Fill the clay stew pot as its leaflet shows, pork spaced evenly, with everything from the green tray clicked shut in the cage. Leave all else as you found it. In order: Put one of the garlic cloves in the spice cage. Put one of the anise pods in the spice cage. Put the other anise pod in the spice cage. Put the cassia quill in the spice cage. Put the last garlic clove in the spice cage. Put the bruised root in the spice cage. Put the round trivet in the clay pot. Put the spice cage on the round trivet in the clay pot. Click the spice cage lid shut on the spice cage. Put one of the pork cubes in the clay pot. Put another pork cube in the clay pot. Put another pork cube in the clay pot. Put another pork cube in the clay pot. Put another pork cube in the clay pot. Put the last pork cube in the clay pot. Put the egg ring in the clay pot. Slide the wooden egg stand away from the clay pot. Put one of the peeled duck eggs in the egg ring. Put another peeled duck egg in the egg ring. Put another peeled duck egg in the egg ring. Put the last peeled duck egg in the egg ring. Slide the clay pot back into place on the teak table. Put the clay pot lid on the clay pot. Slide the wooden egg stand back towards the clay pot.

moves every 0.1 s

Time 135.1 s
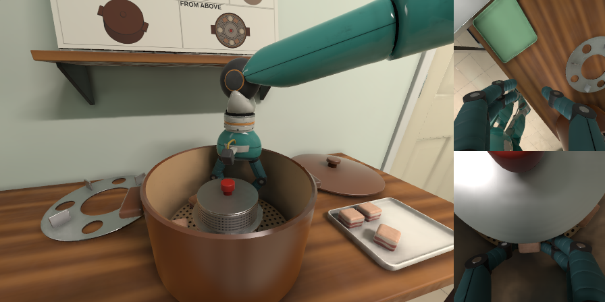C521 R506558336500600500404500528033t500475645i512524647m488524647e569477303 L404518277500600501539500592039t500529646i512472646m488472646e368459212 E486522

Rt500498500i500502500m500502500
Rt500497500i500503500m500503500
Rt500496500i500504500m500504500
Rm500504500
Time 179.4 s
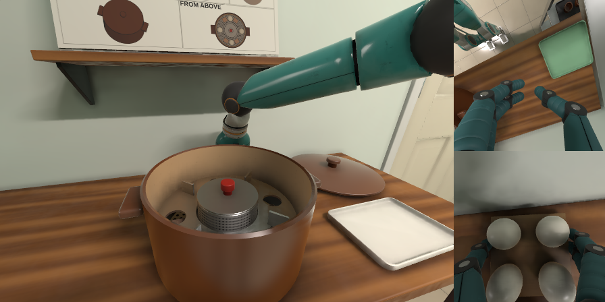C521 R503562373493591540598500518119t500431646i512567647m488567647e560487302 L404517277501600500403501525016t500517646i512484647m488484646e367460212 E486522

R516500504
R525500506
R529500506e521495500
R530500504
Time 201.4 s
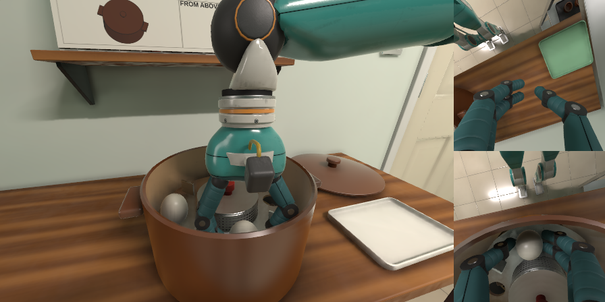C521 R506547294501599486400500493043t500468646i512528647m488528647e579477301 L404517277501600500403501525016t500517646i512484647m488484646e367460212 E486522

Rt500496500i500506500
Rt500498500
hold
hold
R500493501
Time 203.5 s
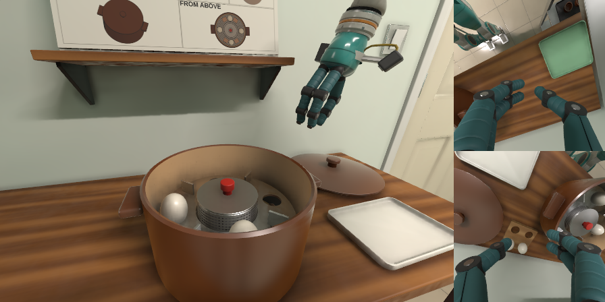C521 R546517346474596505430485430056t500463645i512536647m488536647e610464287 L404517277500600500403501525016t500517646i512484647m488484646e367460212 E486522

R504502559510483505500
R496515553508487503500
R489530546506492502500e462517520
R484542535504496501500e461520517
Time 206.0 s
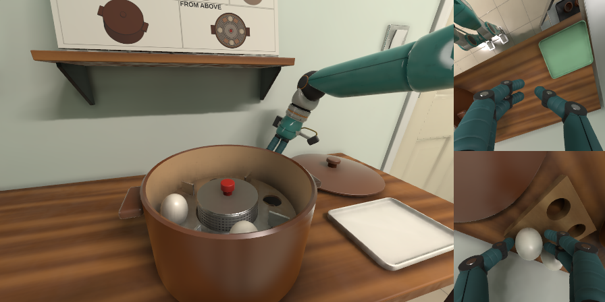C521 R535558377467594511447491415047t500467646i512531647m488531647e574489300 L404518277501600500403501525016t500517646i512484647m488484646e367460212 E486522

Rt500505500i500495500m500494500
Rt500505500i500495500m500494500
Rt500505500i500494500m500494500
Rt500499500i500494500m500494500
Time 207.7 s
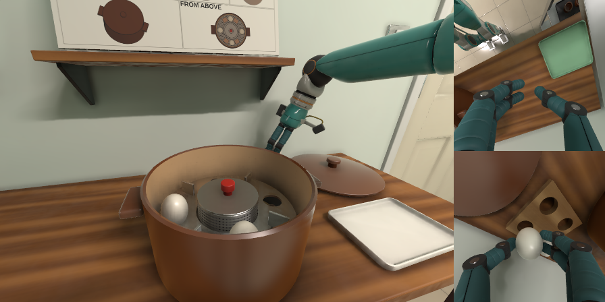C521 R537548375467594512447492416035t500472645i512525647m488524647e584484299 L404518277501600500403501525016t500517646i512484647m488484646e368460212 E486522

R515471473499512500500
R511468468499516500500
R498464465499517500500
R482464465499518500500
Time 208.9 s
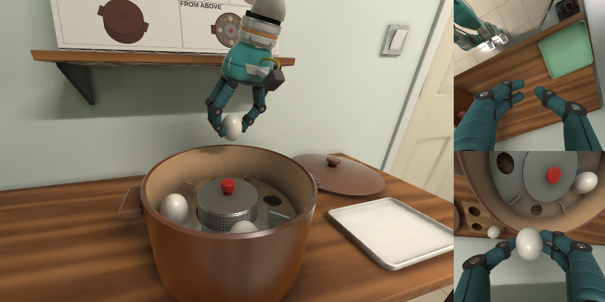C521 R501522339477594526412491453035t500472645i512525647m488524647e585467300 L404518277501600500403501525016t500517646i512484647m488484646e368460212 E486522

R481515492
R492512497
hold
R500501500
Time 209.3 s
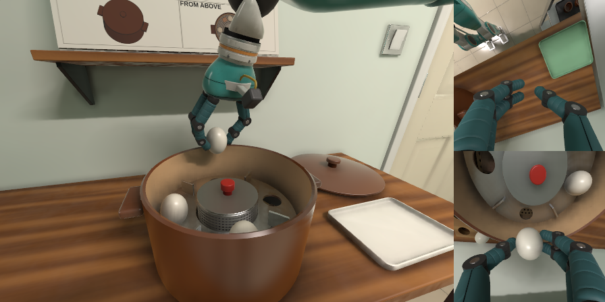C521 R495527337477594526412491453035t500472645i512525647m488524647e580470301 L404517277500600500403501525016t500517646i512484647m488484646e367460212 E486522

hold
hold
R499515499501500500500
R498531498
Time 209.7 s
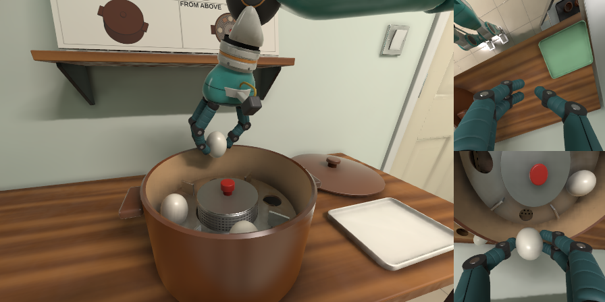C521 R495529337477594527412491453035t500472645i512525647m488524647e580471301 L404517277501600500403501525016t500517646i512484647m488484646e367460212 E486522

R499539498
R500536500
R500529500
R500521499
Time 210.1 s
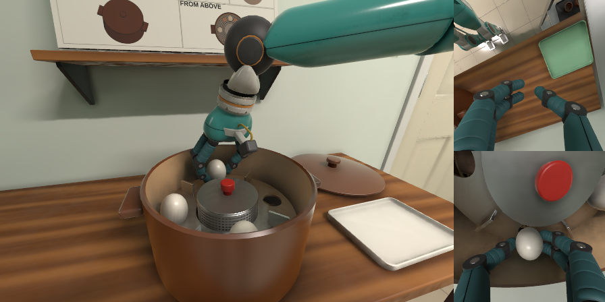C521 R495545337477594527412492453035t500472645i512525647m488524647e579479301 L404517277501600500403501525016t500517646i512484647m488484646e367460212 E486522

R500511500
hold
hold
Rt500505499i500497499m500496499
Rt500502500i500499500m500499500
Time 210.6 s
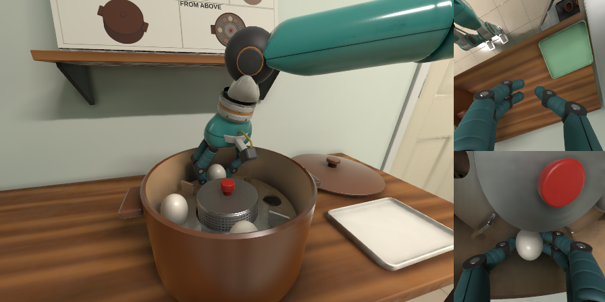C521 R495547337477594527412492453036t500472646i512525647m488524647e579481301 L404517277501600500403501525016t500517646i512484647m488484646e367460212 E486522

Rt500499500i500501500m500501500
Rt500498500i500502500m500502500
Rt500497500i500504500m500503500
Rt500496500i500505500m500505500
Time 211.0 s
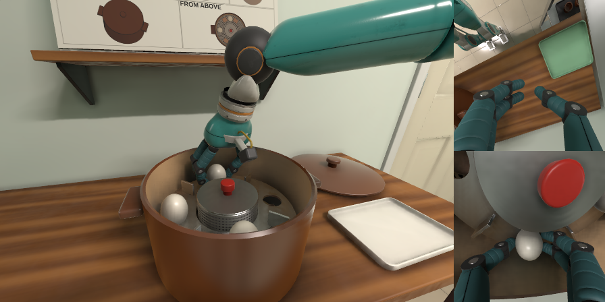C521 R495547337477594527412492453041t500469646i512528647m488526647e579481301 L404518277501600500403501525016t500517646i512484647m488484646e367460212 E486522

Rt500493500i500507500m500508500
Rt500493500i500505500
Rt500494500
Rt500496500
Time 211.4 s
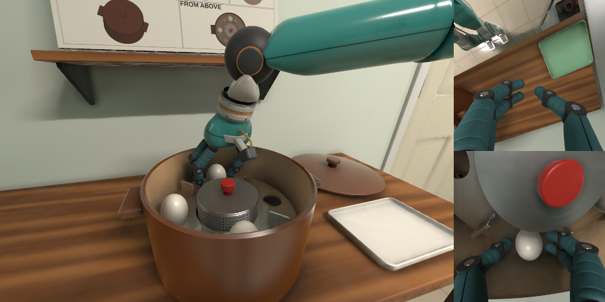C521 R495547337477594527412492453053t500463645i512533647m488533647e579481301 L404518277501600500403501525016t500517646i512484647m488484646e367460212 E486522

R500498500
R500486500
R500471501t500498500i500503500m500503500
R501457502500502501500t500501500e504474501
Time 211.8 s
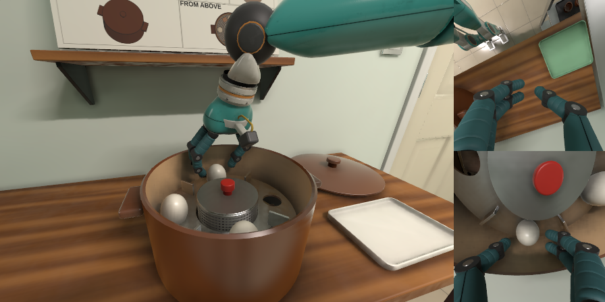C521 R495538337477594527412492453057t500461645i512534647m488535647e580478301 L404517277501600500403501525016t500517646i512484647m488484646e367460212 E486522

R505451503500504500500i500503500
R513457511501506500500
R523470520501508500500
R533485531501510500500
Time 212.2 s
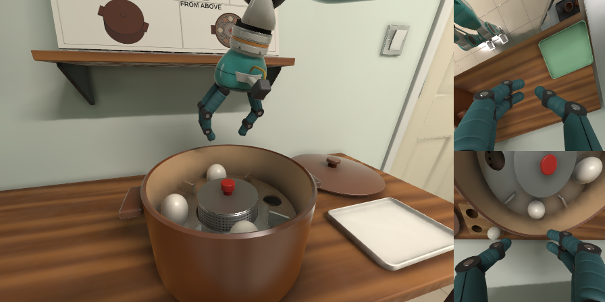C521 R502522343479593530408492462057t500462646i512536647m488536647e584468300 L404518277501600500403501525016t500517646i512484647m488484646e368460212 E486522

R538497540502511501500
R537515543502511501500
R531529542503510501500
R523538538503508500500
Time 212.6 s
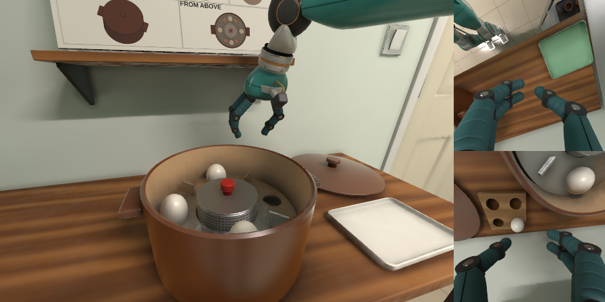C521 R517530361483592536403491477057t500462646i512536647m488536647e589471299 L404518277501600500403501525016t500517646i512484647m488484646e367460212 E486522

R515540533502507500500
R507535524e490516502
R502526514501503501500e491511502
R499513506
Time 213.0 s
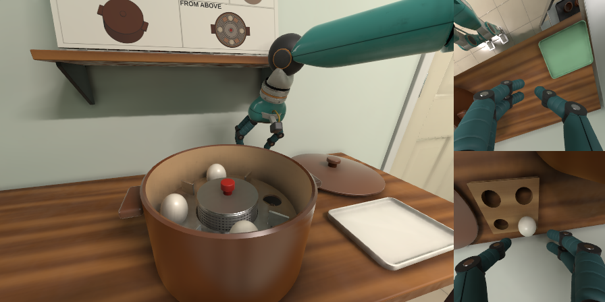C521 R521543370485591538402491483057t500462646i512536647m488536647e585478299 L404517277500600500403501525016t500517646i512484647m488484646e367460212 E486522

R499504502501500500500
hold
hold
R499511503
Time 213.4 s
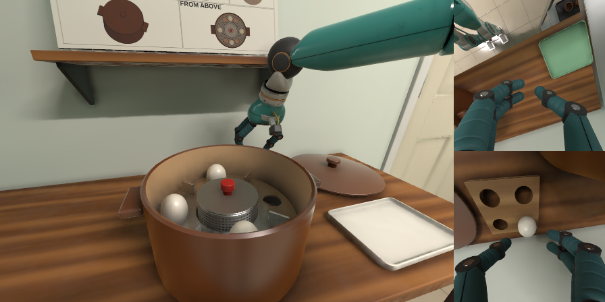C521 R520543370485591539402491482057t500462646i512536647m488536647e585479300 L404517277501600500403501525016t500517646i512484647m488484646e367460212 E486522

R499522506
R499528507
R498526507
R498521505
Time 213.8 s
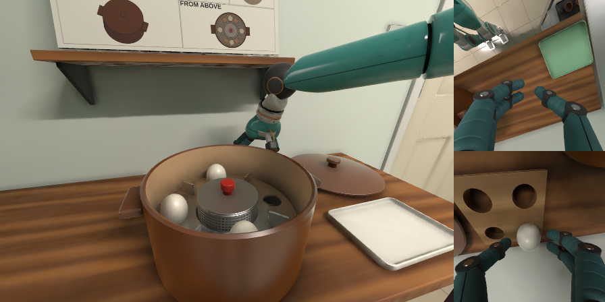C521 R520555373485591538402491482057t500462646i512536647m488536647e581485300 L404517277501600500403501525016t500517646i512484647m488484646e367460212 E486522

R498515504
R499508502
hold
hold
Rt500504500i500496500m500495500
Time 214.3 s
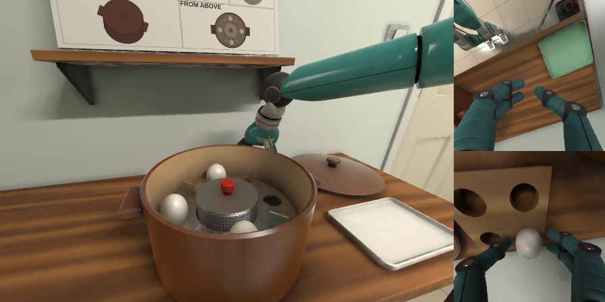C521 R519558374485591539402491482057t500462646i512536647m488536647e579487300 L404517277501600500403501525016t500517646i512484647m488484646e367460212 E486522

Rt500505500i500495500
Rt500505500i500495500m500494500
Rt500505500i500495500m500494500
Rt500505500i500495500m500494500
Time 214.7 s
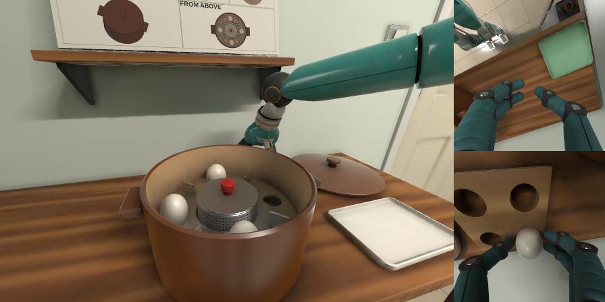C521 R519558374485591539402491482048t500467646i512532647m488531647e579487300 L404517277501600500403501525016t500517646i512484647m488484646e367460212 E486522

Rt500505500i500495500m500494500
Rt500505500i500494500m500494500
Rt500500499i500494500m500494500
Rt500499500i500494500m500499499
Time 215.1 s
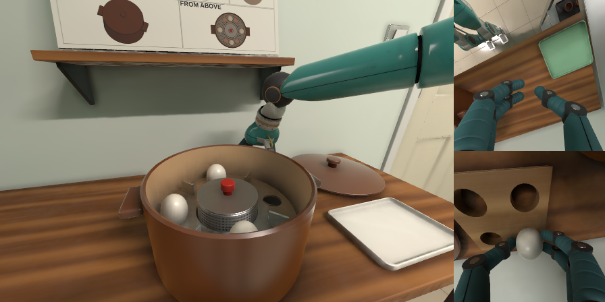C521 R519558374485591539402491482038t500471646i512525647m488525648e579487300 L404517277501600500403501525016t500517646i512484647m488484646e367460212 E486522

Rt500503499i500499499m500497498
Rt500508499i500498499m500495499
Rt500509498m500495499
Ri500497499
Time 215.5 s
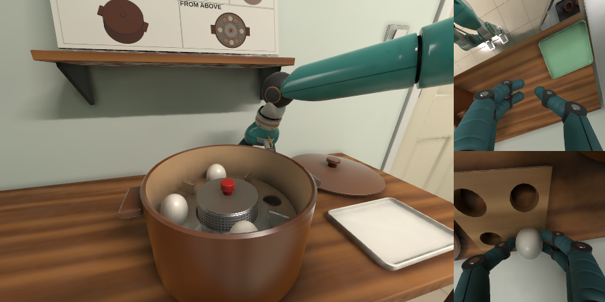C521 R519558374485591539402491482037t500471646i512524647m488524647e579487300 L404517277501600500403501525016t500517646i512484647m488484646e367460212 E486522

Ri500496499
Rm500494499
Rt500506499
hold
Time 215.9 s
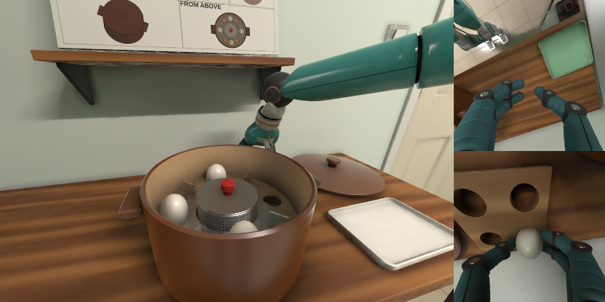C521 R519558374485591539402491482036t500471645i512524647m488524647e579487300 L404517277501600500403501525016t500517646i512484647m488484646e367460212 E486522

R499498500
R499489500
R500479499
R505472495500501500500
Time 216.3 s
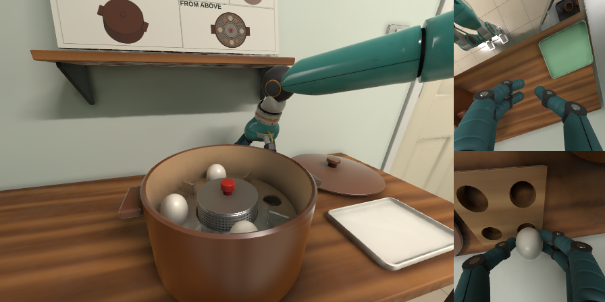C521 R519553374485591539402491482036t500471646i512524647m488524647e580485300 L404517277501600500403501525016t500517646i512484647m488484646e367460212 E486522

R510468488499503500500
R515461480497511500500e522474497
R518456473495521500500e521470496
R515454466494529500500e515471496
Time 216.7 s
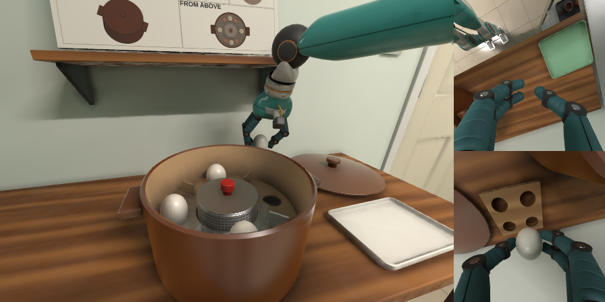C521 R525537366491592538400490499036t500471646i512524647m488524647e589475298 L404517277501600500403501525016t500517646i512484647m488484646e367460212 E486522

R509458460495534499500e506474498
R499463454496539498500
R492471449497541498500
R487483445500541497500
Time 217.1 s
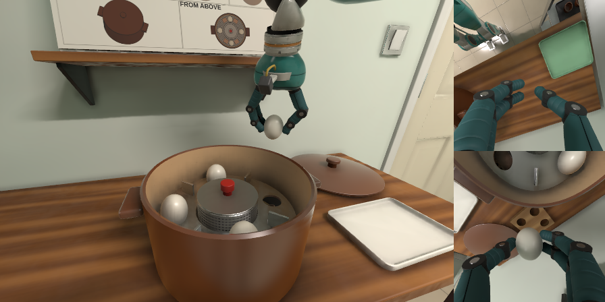C521 R526521346511594532414492551036t500471646i512524647m488524647e588466299 L404518277501600500403501525016t500517646i512484647m488484646e367461212 E486522

R487494444502540497500e474495508
R488505448503535497500e473490507
R491512456504527497500e474485505
R494516471503518497500e480492503
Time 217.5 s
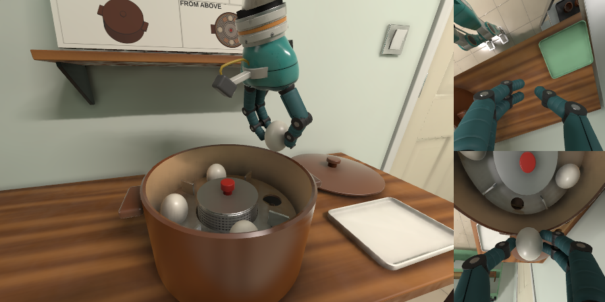C521 R522522325530592527449491586036t500471646i512524647m488524647e578461301 L404517277501600500403501525016t500517646i512484647m488484646e367460212 E486522

R497516485501510498500
R499510495500505500500
R500504499
hold
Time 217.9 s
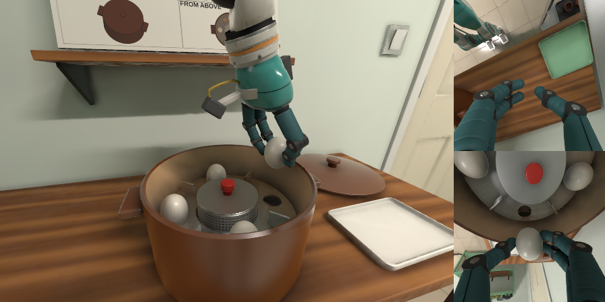C521 R521527321533591525458490590036t500471646i512524647m488524647e575462302 L404518277501600500403501525016t500517646i512484647m488484646e367460212 E486522

hold
R499515499499499500500
R499531499
R499539500
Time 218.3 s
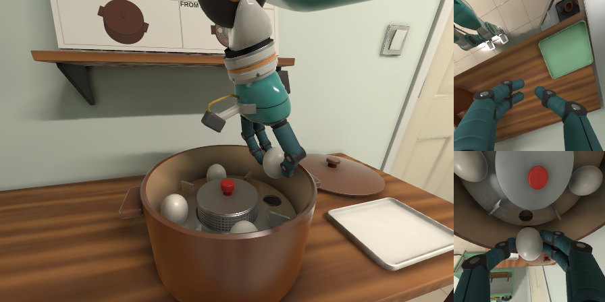C521 R521533320533591524457492590036t500471646i512524647m488524647e574466302 L404518277501600500403501525016t500517646i512484647m488484646e367460212 E486522

R499535501
R500529499
R500521499
R500511500
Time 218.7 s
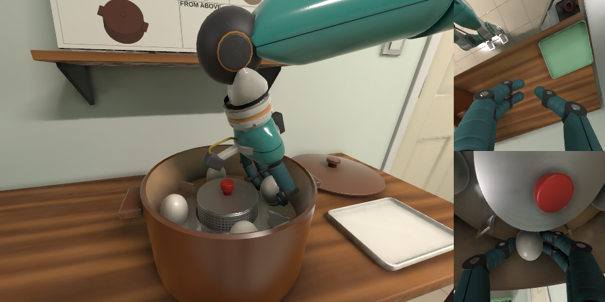C521 R520545321533591524457491590036t500471646i512524647m488524647e573474303 L404518277501600500403501525016t500517646i512484647m488484646e367460212 E486522

R500504500
hold
hold
R500500500
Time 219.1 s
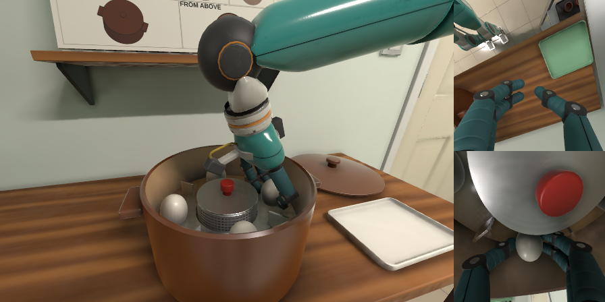C521 R521547321533591524457491590036t500471646i512524646m488524647e573474302 L404518277500600500403501525016t500517646i512484647m488484646e367460212 E486522

hold
hold
hold
R500500500
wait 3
Ri500497499
Rt500503499i500498499m500497499
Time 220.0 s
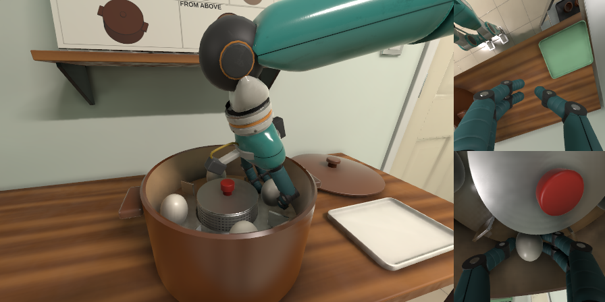C521 R521547321533591524457491590036t500471646i512524646m488524647e573474302 L404518277501600500403501525016t500517646i512484647m488484646e367460212 E486522

Rt500499500i500501500m500501500
Rt500498500i500502500m500502500
Rt500497500i500503500m500503500
Rt500496500i500504500m500504500
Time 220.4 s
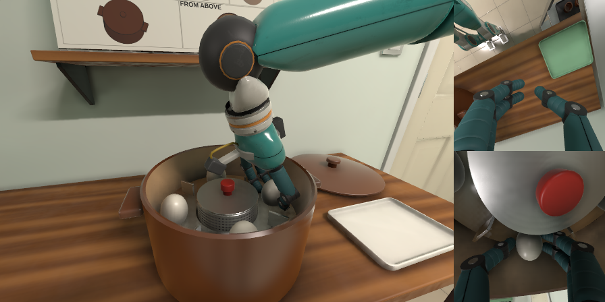C521 R521547321533591524457491590042t500468646i512527646m488527647e573474302 L404518277501600500403501525016t500517646i512484647m488484646e367460212 E486522

Rt500495500i500507500m500508500
Rt500498500
Rt500499500m500504499
hold
hold
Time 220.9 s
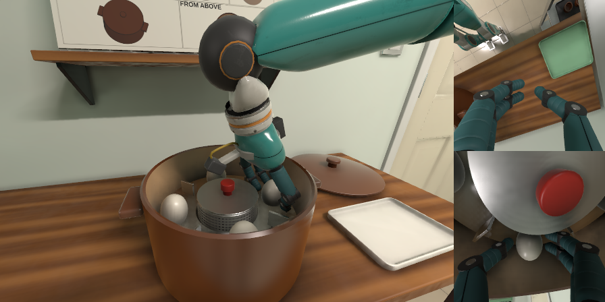C521 R521547321533591524457491590051t500465646i512533646m488533647e573474302 L404518277501600500403501525016t500517646i512484647m488484646e367460212 E486522

R500491500
R499477500t500499500i500501500
R499469500501502500500t500491500i500510500m500509500
R500470501501504501500t500483500i500518500m500517500
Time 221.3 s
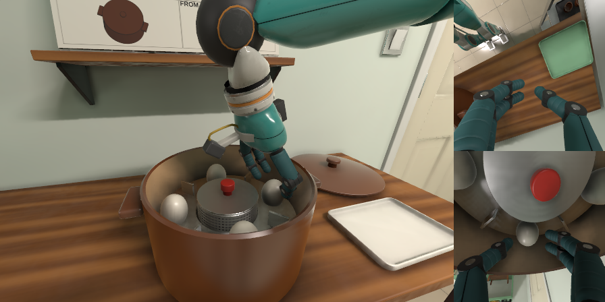C521 R520539321533591525458491590055t500463646i512535646m488535647e574470302 L404517277501600500403501525016t500517646i512484647m488484646e367460212 E486522

R502477507503511505500t500476500i500524500m500524500
R503484515507520511500t500474500i500526500m500526500
R505490522509529515500t500478500i500521500m500521500
R505493525510535517500t500487500i500514500m500514500e517500496
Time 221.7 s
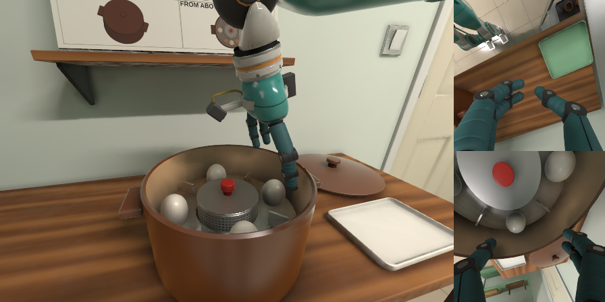C521 R522531326527593525487478597116t500433646i512565647m488565647e579467301 L404518277501600500403501525016t500517646i512484647m488484646e367460212 E486522

R506496527510538518500t500494500i500509500m500509500e517501496
R506497528509539519500t500496499
R507500531508539520500m500502500
R509499534507539520500
